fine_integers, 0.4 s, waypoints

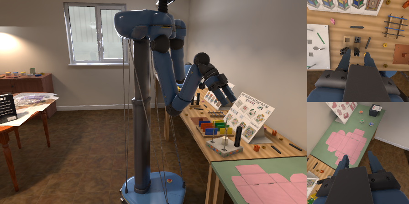R 463 -436 1257, 61 -35 -71, -50 -87 0, 60. L 177 733 1028, 33 9 -94, 29 -96 1, 44. Base. Camera 413 -1328 1523, -30 90 -31, 95 32 1
46316,-43615,125733,26444,-7106,10912,6000,17663,73286,102804,-30213,-4534,-5357,4380,0,0,0

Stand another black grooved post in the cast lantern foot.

46330,-43621,125725,26437,-7109,10907,6000,15029,78496,99801,-29707,-6023,-5226,4380,6,-1,1
